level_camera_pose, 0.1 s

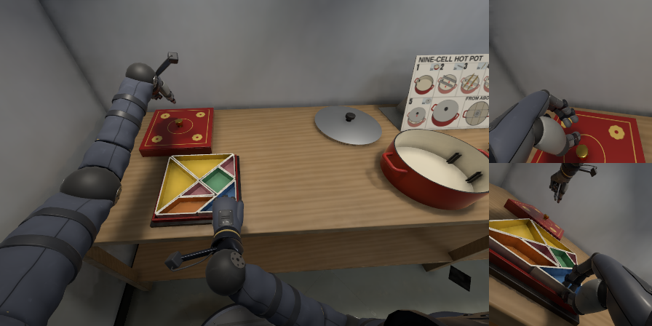R -60 513 275, -3 88 47, -6 -47 88, 0, tips 15 39 124, 24 54 125, 6 54 126, -10 43 56, -22 41 51. L -276 385 678, 25 89 38, 62 16 -77, 14, tips 15 -32 124, 24 -61 126, 6 -61 126, -10 -41 66, -21 -39 60. Base. Camera 560, 0 74 67, 100 0 0
R485628319497588547494453588000t500500500i500500500m500500500r500500500l500500500 L431596420525589538562516423014t500500500i500500500m500500500r500500500l500500500 B500500500

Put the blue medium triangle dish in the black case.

R485628319497588547494453588002t500498500i500502500m500502500l501499501 Lt500501500
